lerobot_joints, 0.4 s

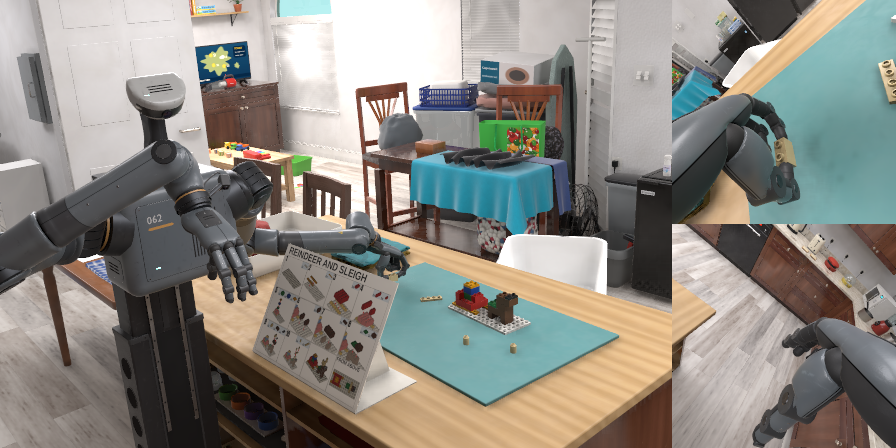R joints 75 67 -39 115 -108 97 -121, 495 -102 409, 0 0 -100, 100 0 0, 96, tips 17 -13 122, 29 106 123, 6 107 125, -18 107 121. L joints -47 14 48 109 19 -59 44, 38 703 39, 0 0 -100, -6 -100 0, 15, tips 17 -24 107, 26 -66 108, 6 -44 72, -13 -40 64. Torso joints 757. Base. Camera 1529 -655 862, -75 58 -30, 63 77 -8
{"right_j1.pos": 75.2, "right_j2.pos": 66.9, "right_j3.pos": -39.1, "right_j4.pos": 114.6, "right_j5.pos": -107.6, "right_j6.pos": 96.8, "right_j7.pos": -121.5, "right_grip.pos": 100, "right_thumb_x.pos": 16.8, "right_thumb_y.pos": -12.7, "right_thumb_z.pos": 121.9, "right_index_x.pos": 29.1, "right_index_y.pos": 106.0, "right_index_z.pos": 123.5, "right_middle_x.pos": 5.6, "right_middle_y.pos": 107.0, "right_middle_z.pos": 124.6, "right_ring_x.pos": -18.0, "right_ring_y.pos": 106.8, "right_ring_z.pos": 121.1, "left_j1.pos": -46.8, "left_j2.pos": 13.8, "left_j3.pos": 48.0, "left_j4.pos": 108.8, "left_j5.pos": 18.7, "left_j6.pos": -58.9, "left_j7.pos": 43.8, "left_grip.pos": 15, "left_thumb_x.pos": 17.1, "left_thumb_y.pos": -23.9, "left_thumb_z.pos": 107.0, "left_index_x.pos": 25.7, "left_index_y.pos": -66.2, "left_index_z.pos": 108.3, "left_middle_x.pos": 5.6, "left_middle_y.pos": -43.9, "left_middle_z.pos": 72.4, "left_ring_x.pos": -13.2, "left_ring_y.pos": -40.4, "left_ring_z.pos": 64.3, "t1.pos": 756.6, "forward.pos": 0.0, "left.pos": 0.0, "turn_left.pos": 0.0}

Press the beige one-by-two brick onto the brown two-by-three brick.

{"right_j1.pos": 75.2, "right_j2.pos": 66.9, "right_j3.pos": -39.1, "right_j4.pos": 114.6, "right_j5.pos": -107.6, "right_j6.pos": 96.8, "right_j7.pos": -121.5, "right_grip.pos": 100, "right_thumb_x.pos": 16.8, "right_thumb_y.pos": -12.7, "right_thumb_z.pos": 121.9, "right_index_x.pos": 29.1, "right_index_y.pos": 105.9, "right_index_z.pos": 123.5, "right_middle_x.pos": 5.6, "right_middle_y.pos": 107.0, "right_middle_z.pos": 124.6, "right_ring_x.pos": -18.0, "right_ring_y.pos": 106.8, "right_ring_z.pos": 121.1, "left_j1.pos": -43.6, "left_j2.pos": 19.6, "left_j3.pos": 49.4, "left_j4.pos": 115.5, "left_j5.pos": 18.4, "left_j6.pos": -72.1, "left_j7.pos": 48.9, "left_grip.pos": 0, "left_thumb_x.pos": 19.1, "left_thumb_y.pos": -40.9, "left_thumb_z.pos": 102.0, "left_index_x.pos": 24.7, "left_index_y.pos": -50.2, "left_index_z.pos": 101.3, "left_middle_x.pos": 5.6, "left_middle_y.pos": -44.0, "left_middle_z.pos": 67.7, "left_ring_x.pos": -13.2, "left_ring_y.pos": -40.5, "left_ring_z.pos": 59.5, "t1.pos": 756.6, "forward.pos": 0.1, "left.pos": 0.0, "turn_left.pos": 0.0}
